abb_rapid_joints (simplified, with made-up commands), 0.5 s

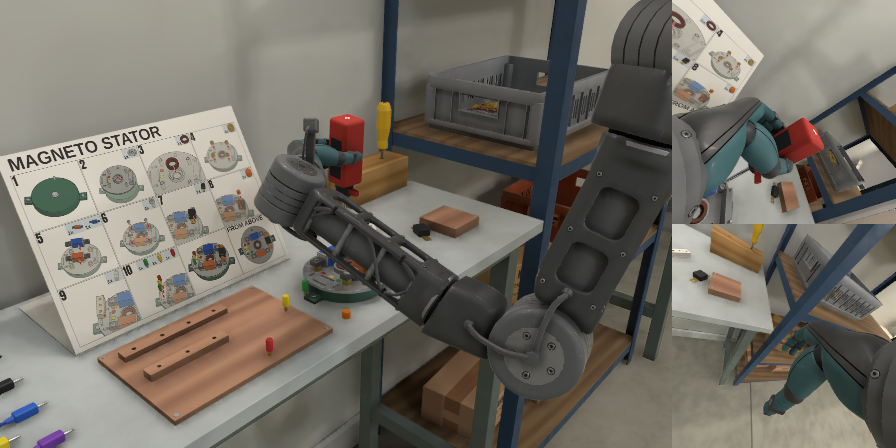R joints 82 30 -107 131 35 -89 107, 384 -31 109, 0 0 -100, 100 0 0, 86, tips 15 -4 125, 24 97 125, 6 98 125, -10 40 66. L joints -5 16 46 105 89 -71 26, 468 455 214, 45 -89 -11, -89 -45 7, 35, tips 10 -23 123, 21 -72 126, 4 -75 126, -12 -77 122. Torso joints 407. Base. Camera -473 733 529, 88 -25 -41, -27 -96 1
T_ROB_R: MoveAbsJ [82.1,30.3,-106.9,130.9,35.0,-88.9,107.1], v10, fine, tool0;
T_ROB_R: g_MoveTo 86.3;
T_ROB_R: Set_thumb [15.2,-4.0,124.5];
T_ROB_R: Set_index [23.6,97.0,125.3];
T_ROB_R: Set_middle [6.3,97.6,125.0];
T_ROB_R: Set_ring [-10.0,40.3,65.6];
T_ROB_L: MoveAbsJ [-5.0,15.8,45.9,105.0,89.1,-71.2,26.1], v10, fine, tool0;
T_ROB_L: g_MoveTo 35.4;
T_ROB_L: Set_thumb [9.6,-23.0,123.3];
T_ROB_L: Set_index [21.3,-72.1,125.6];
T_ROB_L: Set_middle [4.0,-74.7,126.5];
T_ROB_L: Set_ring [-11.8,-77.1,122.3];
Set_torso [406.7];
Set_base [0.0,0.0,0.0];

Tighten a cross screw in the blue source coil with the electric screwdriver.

T_ROB_R: g_MoveTo 86.2;
T_ROB_R: Set_thumb [15.2,-4.0,124.4];
T_ROB_R: Set_index [24.1,97.2,125.3];
T_ROB_R: Set_middle [6.3,97.8,125.0];
T_ROB_R: Set_ring [-10.0,40.3,65.9];
T_ROB_L: MoveAbsJ [-4.9,16.6,46.1,105.9,89.0,-71.4,28.0], v30, fine, tool0;
T_ROB_L: g_MoveTo 20.6;
T_ROB_L: Set_thumb [21.0,-68.0,102.2];
T_ROB_L: Set_index [20.0,-45.7,116.4];
T_ROB_L: Set_middle [4.8,-59.1,122.0];
T_ROB_L: Set_ring [-11.9,-70.2,121.2];
